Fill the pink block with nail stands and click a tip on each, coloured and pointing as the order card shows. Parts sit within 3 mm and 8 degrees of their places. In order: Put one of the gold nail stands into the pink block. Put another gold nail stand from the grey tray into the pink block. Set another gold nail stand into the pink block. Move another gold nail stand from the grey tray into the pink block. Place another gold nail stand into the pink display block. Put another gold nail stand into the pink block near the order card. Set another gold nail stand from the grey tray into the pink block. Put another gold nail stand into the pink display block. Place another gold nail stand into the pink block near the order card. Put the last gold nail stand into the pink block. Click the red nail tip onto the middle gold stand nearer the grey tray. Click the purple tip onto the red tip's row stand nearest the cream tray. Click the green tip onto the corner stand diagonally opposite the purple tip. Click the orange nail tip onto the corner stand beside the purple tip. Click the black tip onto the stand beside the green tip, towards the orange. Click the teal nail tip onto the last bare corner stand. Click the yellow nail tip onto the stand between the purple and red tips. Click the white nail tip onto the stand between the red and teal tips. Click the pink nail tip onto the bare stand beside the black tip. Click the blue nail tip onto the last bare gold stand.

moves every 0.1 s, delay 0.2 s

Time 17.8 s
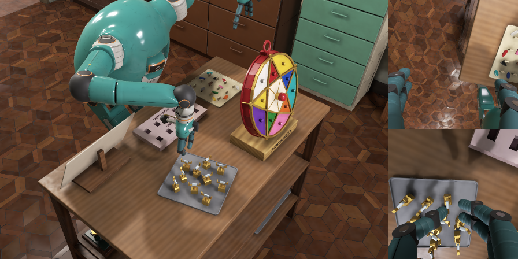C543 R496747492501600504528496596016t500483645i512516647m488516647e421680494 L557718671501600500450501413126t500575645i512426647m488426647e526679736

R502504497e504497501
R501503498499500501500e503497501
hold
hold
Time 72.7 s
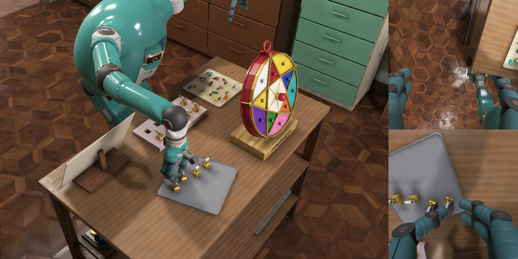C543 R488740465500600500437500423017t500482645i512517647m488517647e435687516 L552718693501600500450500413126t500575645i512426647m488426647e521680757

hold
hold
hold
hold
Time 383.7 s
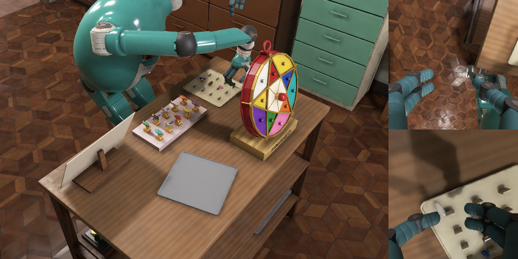C543 R550762608486599494408485463030t500474629i512521631m488521631e494693574 L552718694500600500452500412060t500539645i512462646m488462646e520678759

R501501501500537498500t500508497i500497498m500497498
R501501501500537498500t500502500i500499500m500498500
R501501501500537498500t500503498i500495498m500496498
R501501501499537498500t500510495i500489496m500489496e497493494
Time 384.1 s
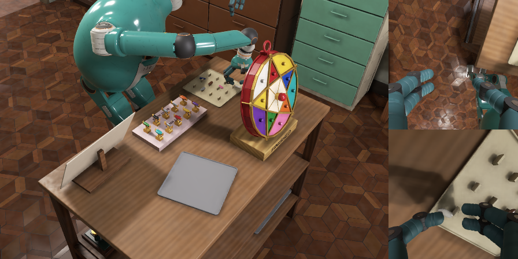C543 R550762608489599502402489518021t500480629i512518630m488518630e493692571 L552718694500600500452500412060t500539645i512462646m488462646e520678759

R501501502499537498500t500502500i500498500m500498500
R501501502499537499500t500498502i500504502m500503502
R502500501499537499500
R501501502498536499500
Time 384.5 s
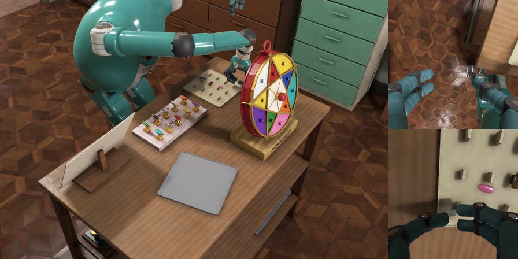C543 R551763609494600505426492567016t500482628i512516630m488515630e492690568 L552718694500600500452500412060t500539645i512462646m488462646e520679759

R501501502498537499500t500499501
R501501502498537499500
R501501501498537499500
R501502502498537500500
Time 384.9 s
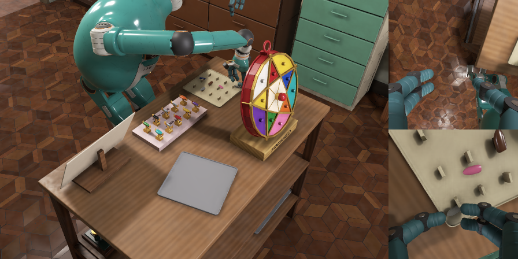C543 R551763610498600505467495594020t500481629i512518630m488517630e491687568 L552718694500600500452500412060t500539645i512462646m488462646e520679759

R501502502498537500500
R502501503498537500500
R502501503498535501500
R502502502498532501500
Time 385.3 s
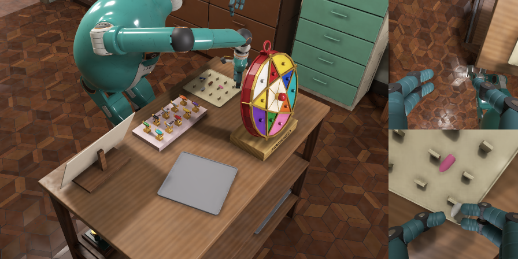C543 R552764611500600502528498596020t500481630i512518630m488518630e491684571 L552718694500600500452500412060t500539645i512462646m488462646e520679759

R502502503499524501500
R503502504499516500500
R502501502499508500500
hold
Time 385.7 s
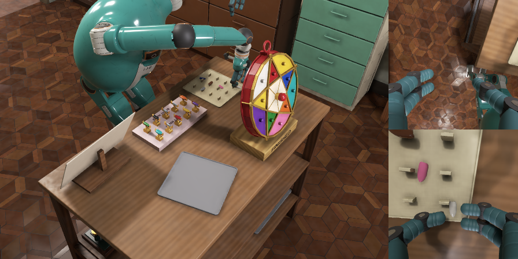C543 R553765612500600499557501582020t500481630i512518630m488518630e492684574 L552718694500600500452500412060t500539645i512462646m488462646e520679759

hold
R499506499500496500500t500501500
R499511498500494500500t500504498i500497499m500498499
R499511498500495500500t500502500i500498500m500498500
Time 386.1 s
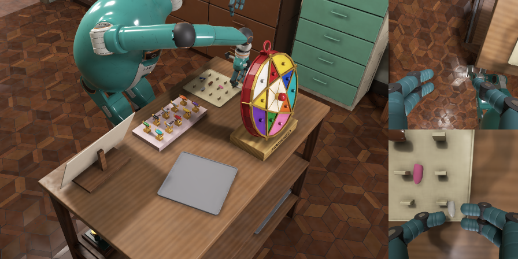C543 R553766612500600499555501584019t500481629i512518630m488518630e493684575 L552718694500600500452500412060t500539645i512462646m488462646e520679759

R499507500t500505498i500496499m500496499
R500505501t500509496i500493497m500493497
R500503500t500499501i500500501m500500501
Re500498501
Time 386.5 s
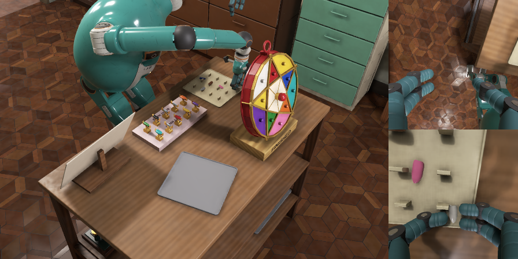C543 R553769612500600499552501585010t500487627i512514629m488514629e493686574 L552718694500600500452500412060t500539645i512462646m488462646e520679759

hold
hold
R500501500i500501500m500501500
hold
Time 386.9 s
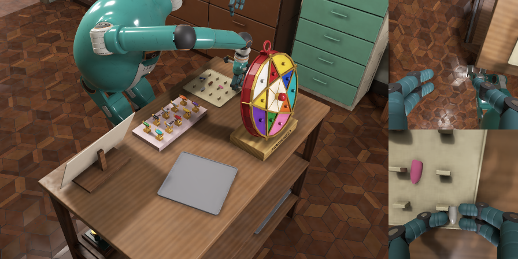C543 R553770611500600499552501585015t500483630i512516631m488515630e493686575 L552718694500600500452500412060t500539645i512462646m488462646e520679759

hold
Rm500502501
R500501500
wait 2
Rt500505500i500495500m500496501
hold
Rt500505500i500495500m500495500
Rt500504500i500495500m500495500
Rt500499500i500499500m500499500
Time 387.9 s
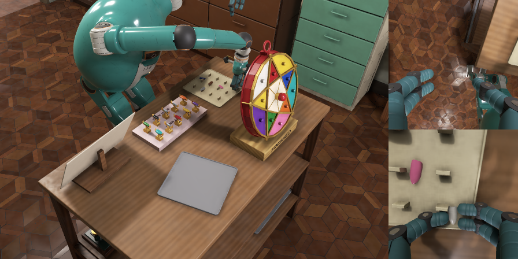C543 R553770612500600499552500585008t500487630i512512631m488512631e493686575 L552718695500600500452500412060t500539645i512462646m488462646e520679759

Rt500501499i500498499m500498499
Rt500502498i500497498m500498498
Rt500503498i500498498
Rt500504498i500497498m500497499
hold
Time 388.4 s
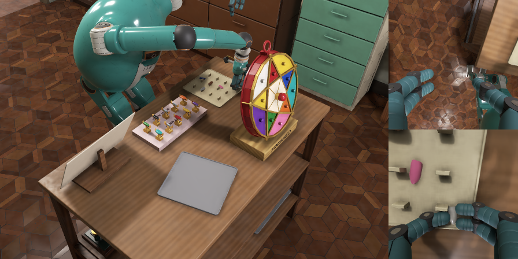C543 R553770612500600499552501585007t500487630i512511631m488511630e493686575 L552718694500600500452500412060t500539645i512462646m488462646e520679759

hold
R500498500
R500496500
R500493500
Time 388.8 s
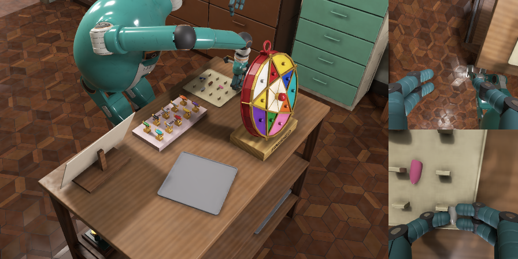C543 R553769612500600499552501585007t500487630i512511631m488511631e493686575 L552718694500600500452500412060t500539645i512462646m488462646e520679759

R498489499
R495482495500501500500
R490477489
R481474479501501500500
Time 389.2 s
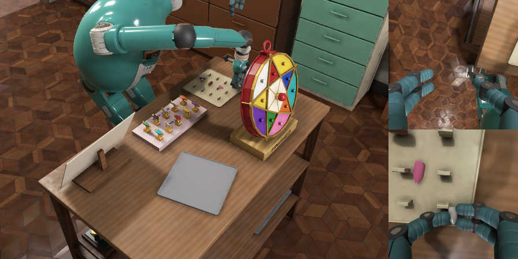C543 R552765611500600499553501585007t500487630i512511631m488511631e492682573 L552718695500600500452500412060t500539645i512462646m488462646e520679759

R472474470501501500500
R465479463500502500500
R462484459
R460488457500502501500
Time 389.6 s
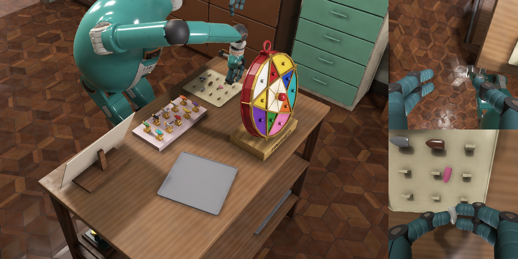C543 R540754599500600500555500584007t500487630i512511631m488511631e481671558 L552718694500600500452500412060t500539645i512462646m488462646e520679759

R460492457500502501500
R460495457500502501500
R460497456e456492467
R460498456499502500500
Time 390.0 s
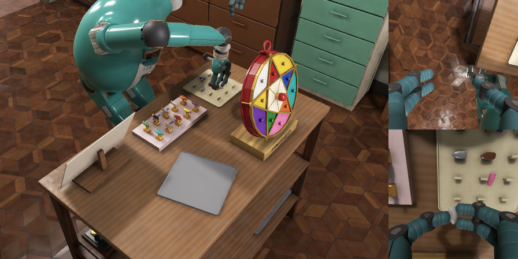C543 R522750580500600500557500582007t500487630i512511631m488511631e463666541 L552718694500600500452500412060t500539645i512462646m488462646e520679759

R460499457499502500500
R459501456500502501500
R460501456
R460503456500502501500
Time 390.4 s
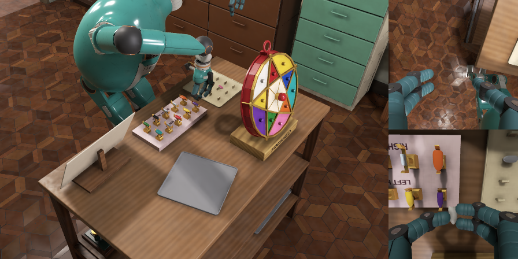C543 R504750561500600500559500581007t500487630i512511631m488511631e441665528 L552718695500600500452500412060t500539645i512462646m488462646e520678759

R460504458e447511485
R463505461499502500500e451511490
R469505466499502500500
R477505475
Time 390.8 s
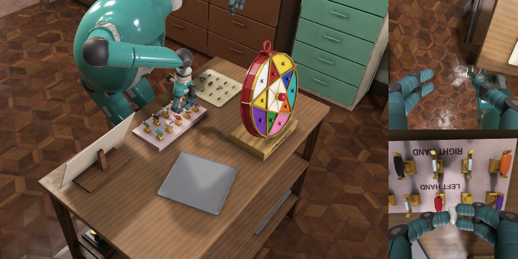C543 R488751545500600501561499579007t500487630i512511631m488511631e418671521 L552718694500600500452500412060t500539645i512462646m488462646e520678759

R484505483500501501500
R492503492
hold
hold
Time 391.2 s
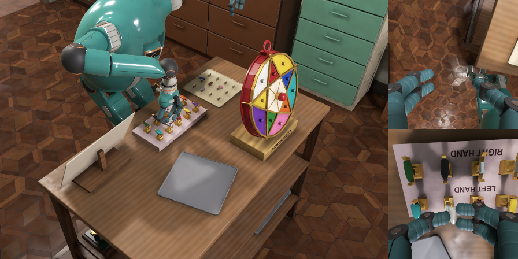C543 R479753535500600501563500578007t500487630i512511631m488511631e408675520 L552718694500600500452500412060t500539645i512462646m488462646e520678759

hold
hold
hold
R501499499
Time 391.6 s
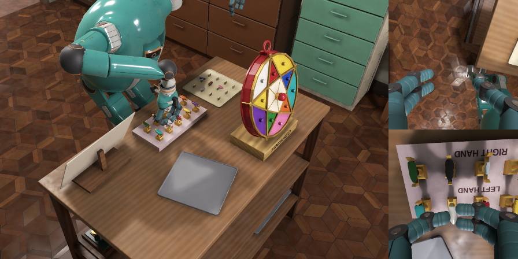C543 R479753535500600500562500578007t500487630i512511631m488511631e408675520 L552718694500600500452500412060t500539645i512462646m488462646e520678759

hold
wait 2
R500502500
R500505499
R499507499
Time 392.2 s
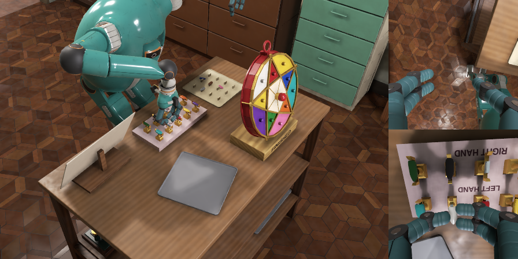C543 R479753535500600500562500578007t500487630i512511631m488511631e408675520 L552718694500600500452500412060t500539645i512462646m488462646e520678759

R500507499
R500506500
R500504500
R500502500
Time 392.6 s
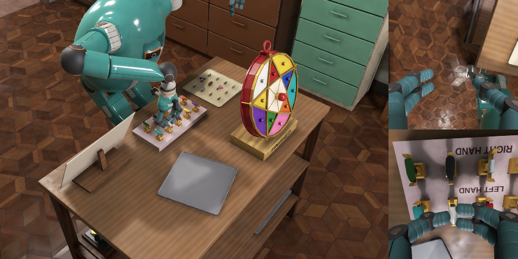C543 R479756534500600500562500578007t500487630i512511631m488511631e409675520 L552718694500600500452500412060t500539645i512462646m488462646e520678759

R500501500
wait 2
Rt500502498i500498499
Rt500501500i500499500m500499500
R500499500t500499500i500501500m500501500
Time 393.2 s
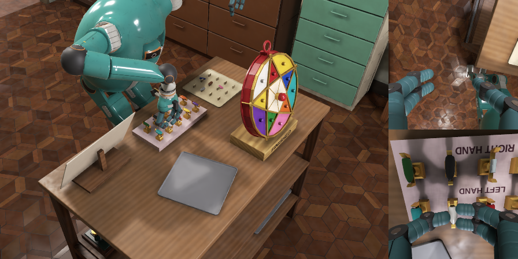C543 R479757534500600500562500578007t500487630i512511631m488511631e409675520 L552718694500600500452500412060t500539645i512462646m488462646e520678759

Rt500498500i500503500m500503500
Rt500496500i500504500m500504500
Rt500496500i500504500m500505500
hold
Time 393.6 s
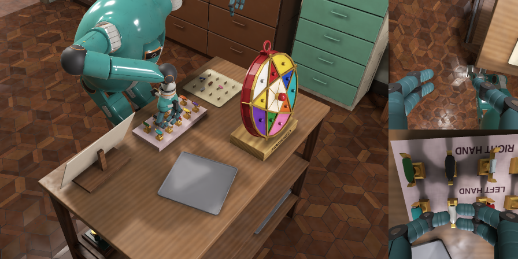C543 R479756534500600500562500578011t500485630i512513631m488513631e409675520 L552718694500600500452500412060t500539645i512462646m488462646e520678759

hold
hold
hold
hold
hold
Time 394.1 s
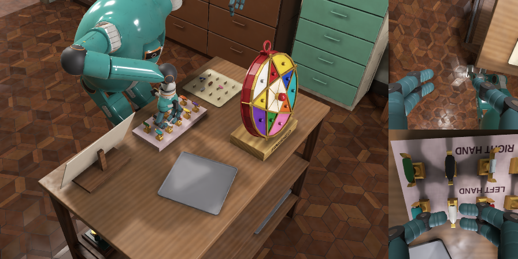C543 R479756534500600500562500578016t500483630i512516631m488516631e409675520 L552718694500600500452500412060t500539645i512462646m488462646e520678759

R500498500
R500495500
R500493500
hold
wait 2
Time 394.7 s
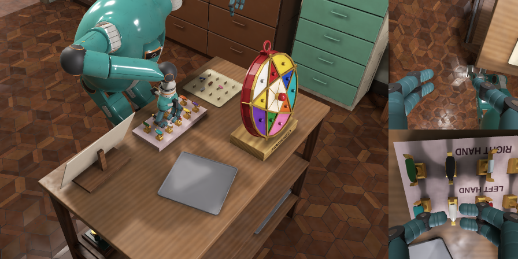C543 R479754534500600500562500578016t500483630i512516631m488516631e408675520 L552718694500600500452500412060t500539645i512462646m488462646e520678759

hold
R500499500t500506500i500495500m500495500
R500498500
R501498500t500506500i500494500m500494500
Rt500504499i500494499m500494499
R500501500t500503500i500494500m500494500
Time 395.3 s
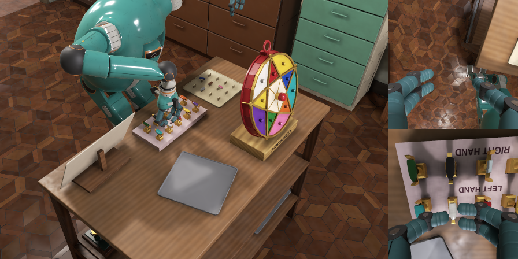C543 R479754534500600500563500578006t500488630i512511631m488512631e408675520 L552718694500600500452500412060t500539645i512462646m488462646e520678759

R500502500t500503500i500495500m500495500
R500505500t500504500i500496500m500496500
R500507500t500500499i500499499m500499499
R500507500t500502498i500497498m500497498
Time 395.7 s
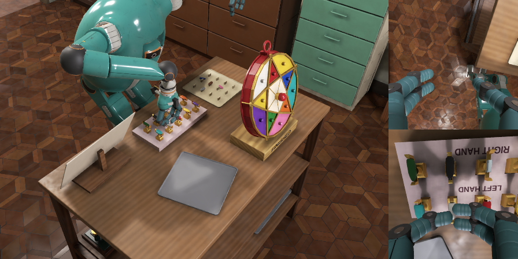C543 R479755534500600500562500578000t500492630i512505631m488506631e409675520 L552718694500600500452500412060t500539645i512462646m488462646e520678759

R500507500t500504497i500496498m500496498
R500509500
R499511500i500497499m500497499
hold
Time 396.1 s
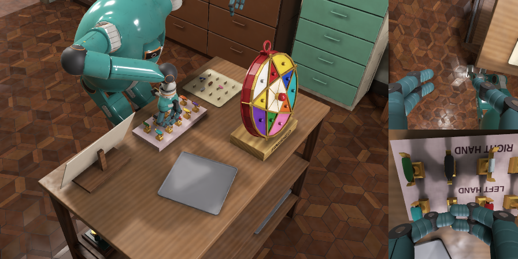C543 R479756535500600500562500578000t500494627i512503629m488503629e409675520 L552718695500600500452500412060t500539645i512462646m488462646e520678759

hold
hold
R499496499t500502501i500499501m500499501
R499484499500499501500t500495505i500507505m500507505
